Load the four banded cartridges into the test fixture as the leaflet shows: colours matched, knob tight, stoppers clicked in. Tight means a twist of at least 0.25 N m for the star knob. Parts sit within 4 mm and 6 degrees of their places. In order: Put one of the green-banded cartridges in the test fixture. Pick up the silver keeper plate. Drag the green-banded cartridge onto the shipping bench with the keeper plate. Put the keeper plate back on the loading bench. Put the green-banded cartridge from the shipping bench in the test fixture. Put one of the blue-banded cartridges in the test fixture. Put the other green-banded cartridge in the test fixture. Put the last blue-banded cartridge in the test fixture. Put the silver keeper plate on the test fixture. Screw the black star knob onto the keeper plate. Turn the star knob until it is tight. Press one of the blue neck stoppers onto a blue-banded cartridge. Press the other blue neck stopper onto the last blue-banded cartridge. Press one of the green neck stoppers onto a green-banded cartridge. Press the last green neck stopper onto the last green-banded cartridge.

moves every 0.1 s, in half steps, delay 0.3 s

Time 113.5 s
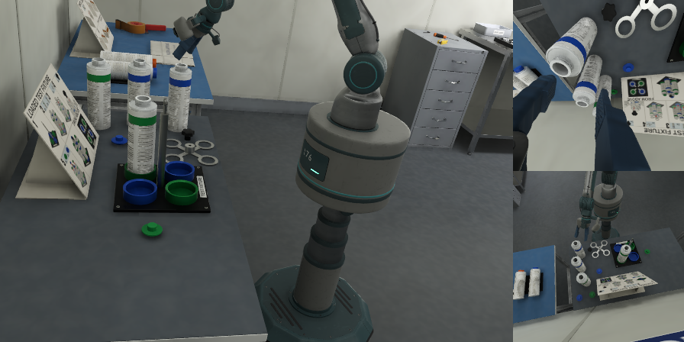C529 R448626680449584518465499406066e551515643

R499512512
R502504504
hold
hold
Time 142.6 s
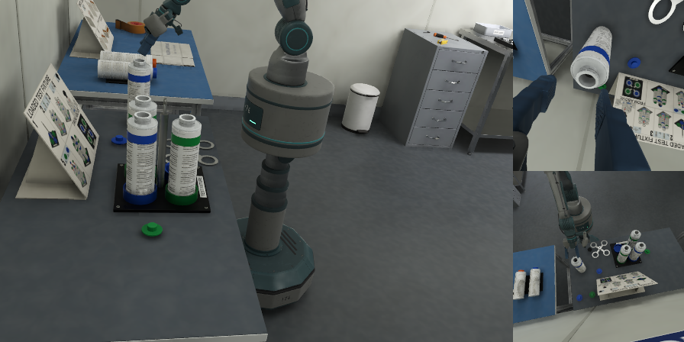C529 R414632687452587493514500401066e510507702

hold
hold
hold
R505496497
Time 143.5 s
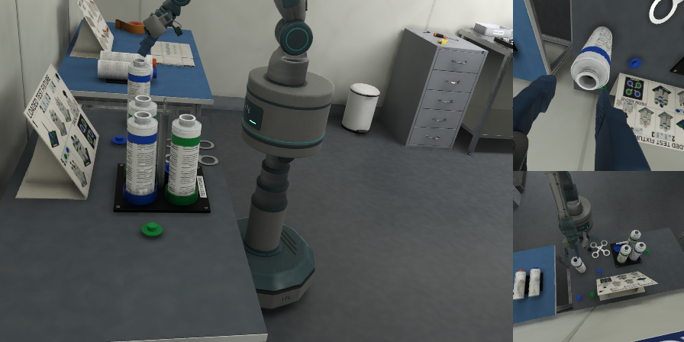C529 R414632687452587494513500401066e510507702

R487528495500498500500
R485528496
R488526499
R491520500
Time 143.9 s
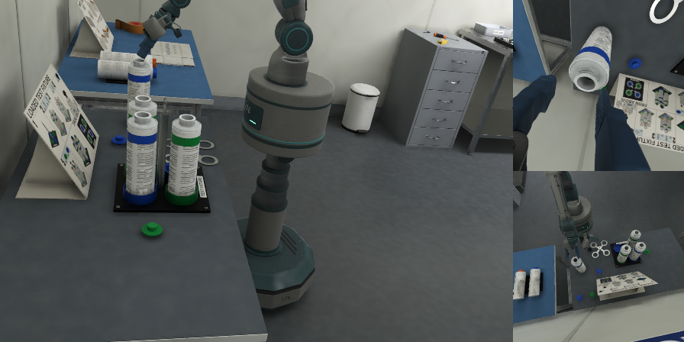C529 R413635687452588494514500401066e506509701

R495512503
R496506502
hold
hold
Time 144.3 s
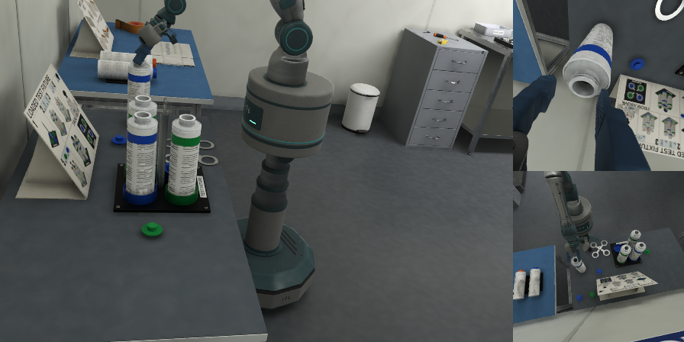C529 R410641686452588493514500401066e501512700

R503496501500500500460
R503498501500500500460
R503498501500500500460
R502498499500500500460
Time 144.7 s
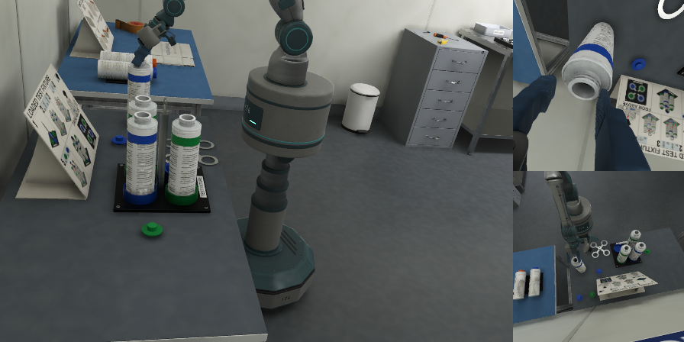C529 R409642686452588493514500401066e500512700

R502498499501500502490
R502498499501500502490
R503498501500500500490
R503498501
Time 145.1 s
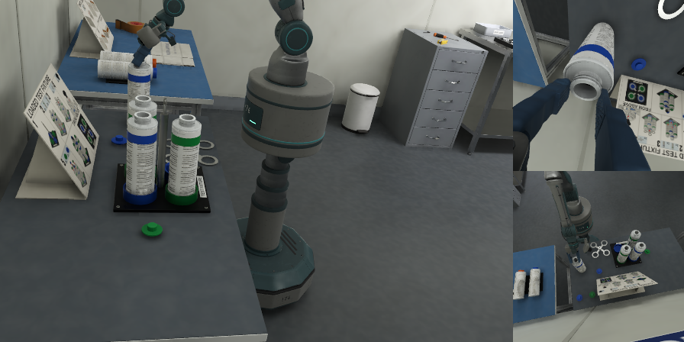C529 R409642687452588493514500401045e500512700

hold
hold
hold
hold
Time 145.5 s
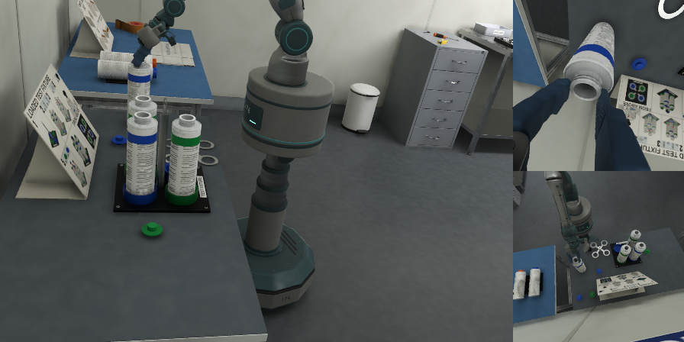C529 R409642687452587493514500401045e500512700

R505480497
R510464488500498500500
R524458462501492502500
R543460434501484502500
R558466414500478500500
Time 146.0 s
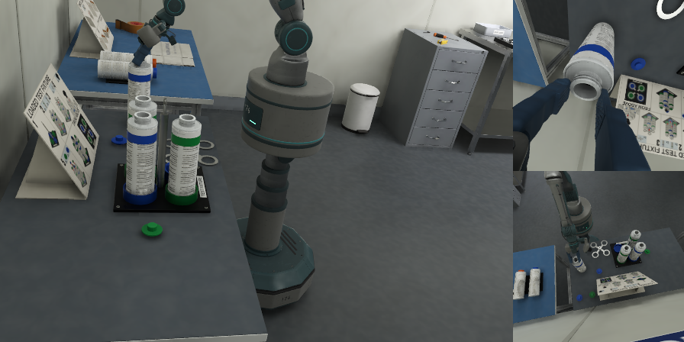C529 R410639685452588493515500401045e503511700

R560470404500478500500
R561474401500476500500
R561474401500474500500
R565476401500474500500
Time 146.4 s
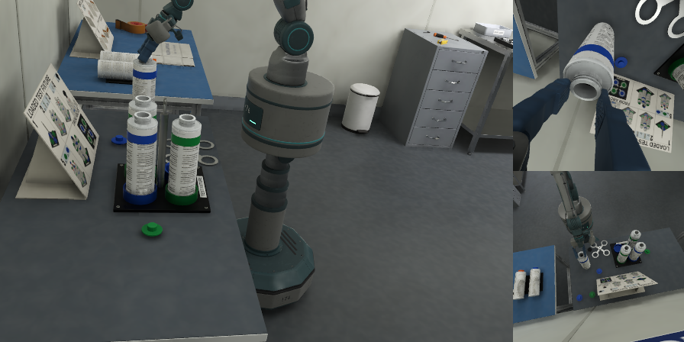C529 R420632669453587487527500404045e513507696

R564476399498474501500
R562476400498474501500
R562476400500474500500
R562478400500474500500
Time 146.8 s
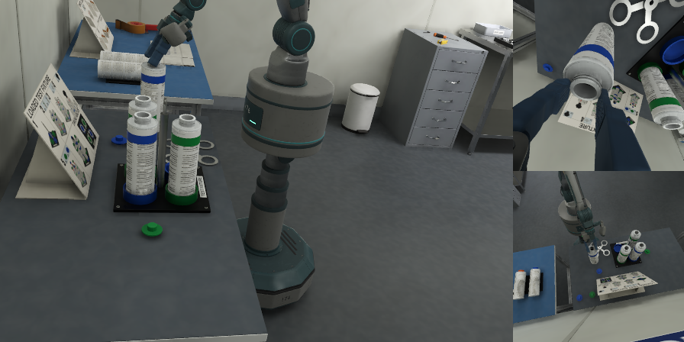C529 R433628648456587479545500411045e521504692

R562480400498474501500
R563482402498474501500
R563482402500474500500
R564486399500474500500
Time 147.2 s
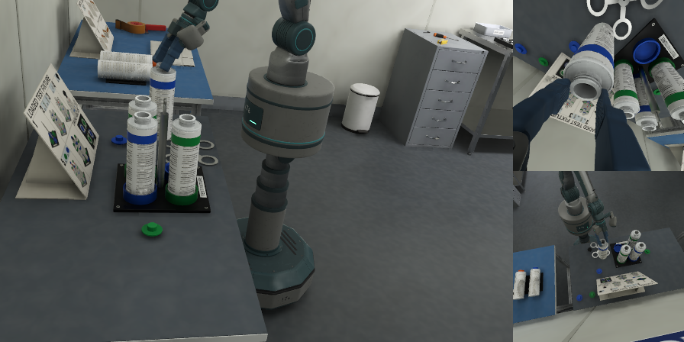C529 R446624626461587471560500420045e526504688

R562490400497474499500
R561500406497476499500
R555510417500480500500
R538518441500486500500
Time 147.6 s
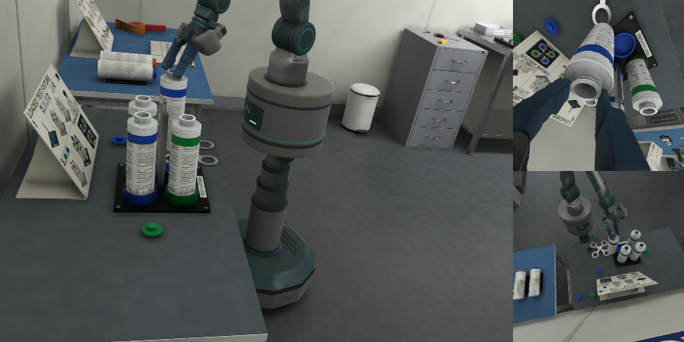C529 R459622605467587464574500433045e528504682

R523522469498492501500
R508514489498496501500
R503504501
R501496502
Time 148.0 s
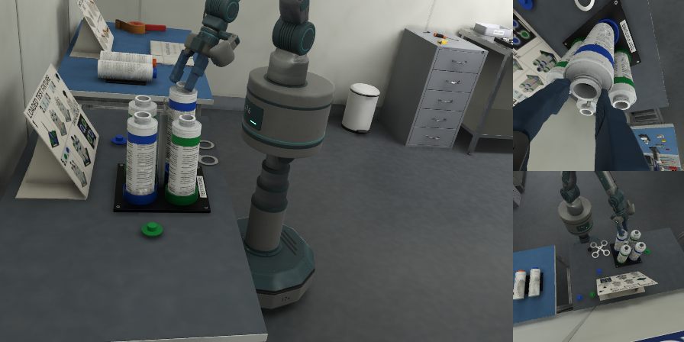C529 R467626591471587461581500441045e527507675

hold
hold
hold
hold
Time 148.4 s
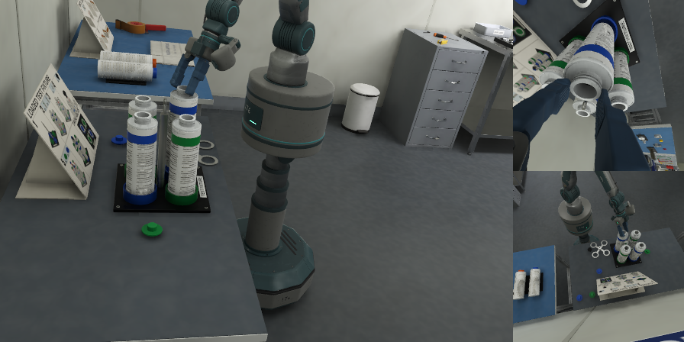C529 R467627591472587460581500441045e527507674

R500496504
R499496507
hold
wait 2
R503502505
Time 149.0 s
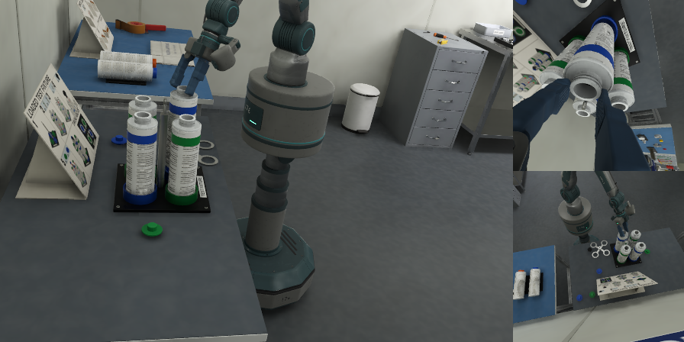C529 R467627591472587460581500441045e527507674

R504508509502500499500
R504514509
R503516505
R502520504
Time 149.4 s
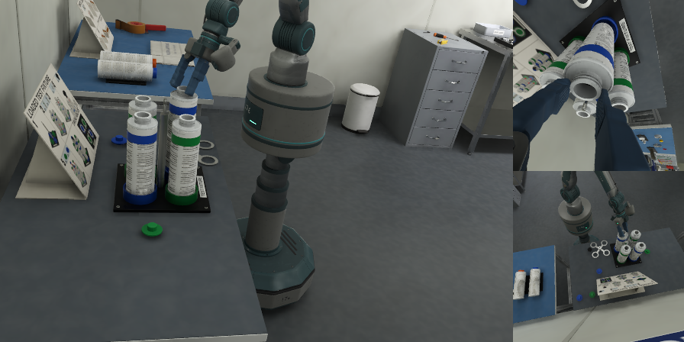C529 R468629592472588461581500441045e526508674

R502522504
R501524506
R500520504
R500512504
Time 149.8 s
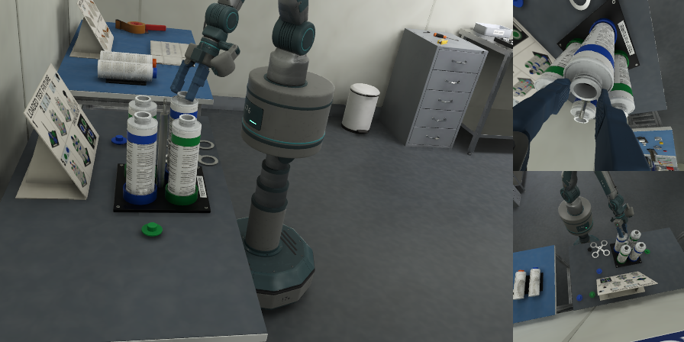C529 R468634592472588461581500441045e525509671

R500506504
hold
hold
R500500504500500500517
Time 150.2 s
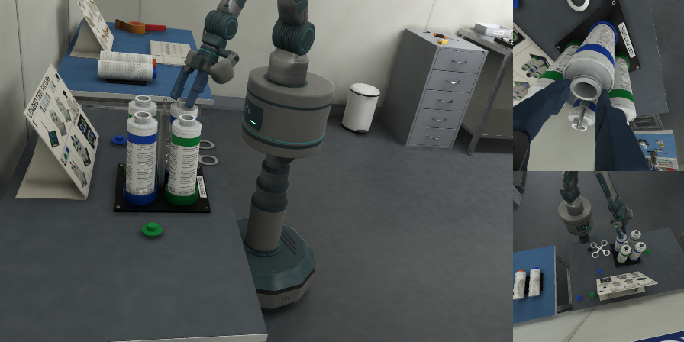C529 R468638592472588461581500441045e523511669

hold
hold
hold
hold
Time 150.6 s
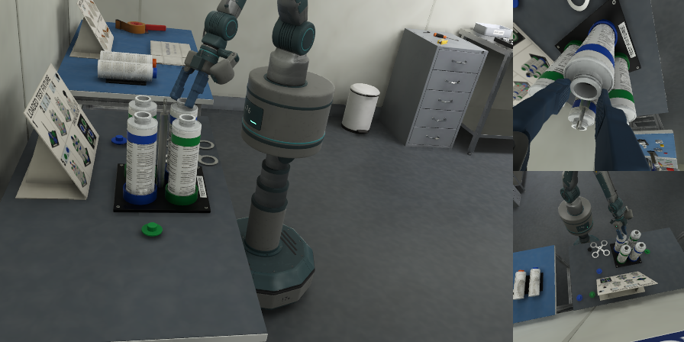C529 R468638592472587461581500442045e523511669

hold
hold
hold
hold
hold
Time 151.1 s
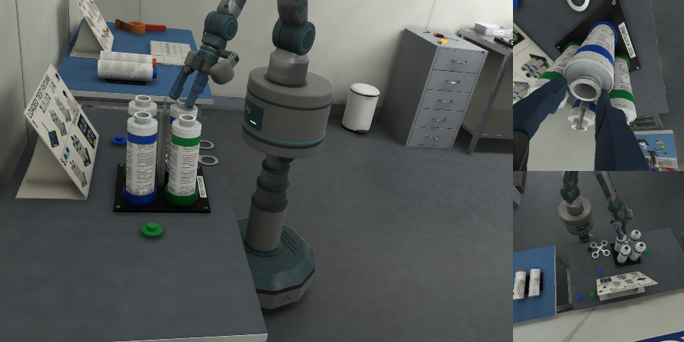C529 R468638592472588461581500442062e523511669

R504478500
R508458498500500500492
R508434498
R507422505502502499500
R515426517
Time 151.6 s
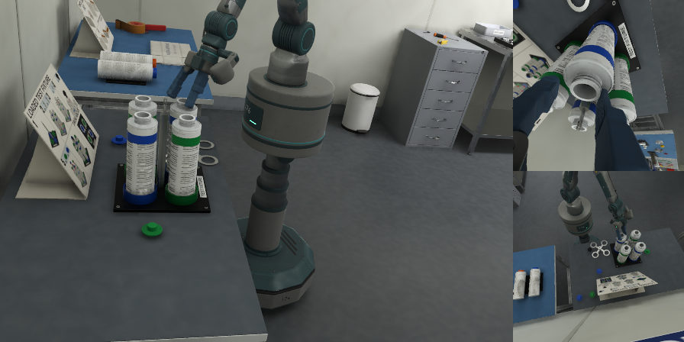C529 R468636592472588461581500441062e525509671

R528446531
R540496545500502500500
R543546557
R535578563501500497500
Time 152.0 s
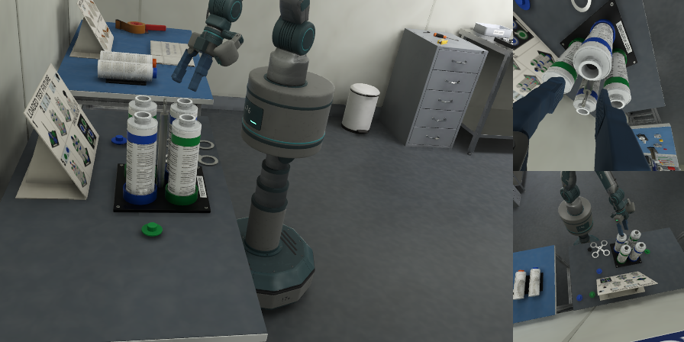C529 R471621594472588462580500441054e532504681

R525588565
R513592567502500499500
R506590566502506499500
R499582561502516499500
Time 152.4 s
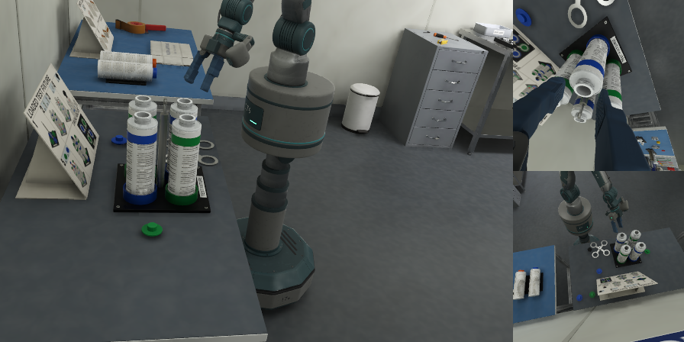C529 R479632605473588462580499440054e532504681

R493574559502524499500
R488576562503526501500
R486584567502524499500
R484590568502520499500
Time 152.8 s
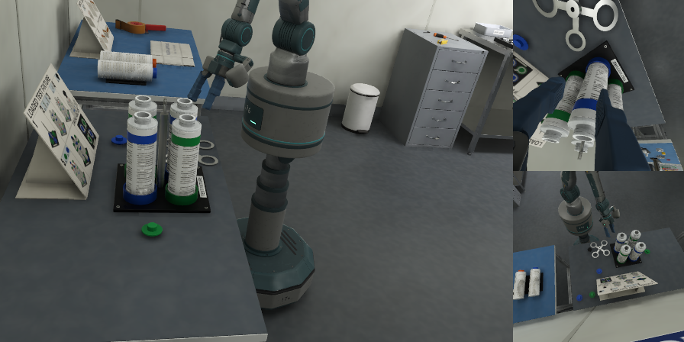C529 R479651618470589465575499434054e523509672

R484590568502520499500
R485588565503520501500
R485584561501520502500
R487570546500516500500
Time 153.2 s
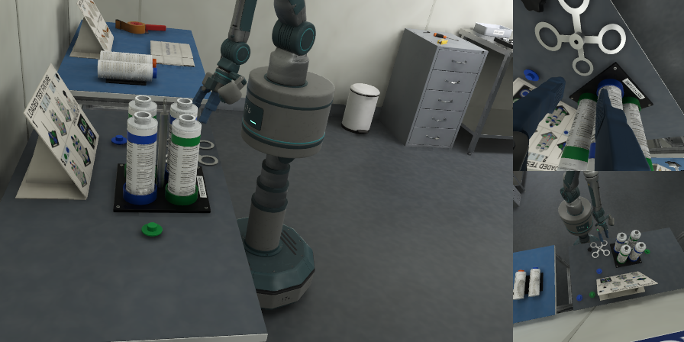C529 R476670631466590471564499423054e508521662

R490552529502510499500
R494528514
R499512507501502502500
hold
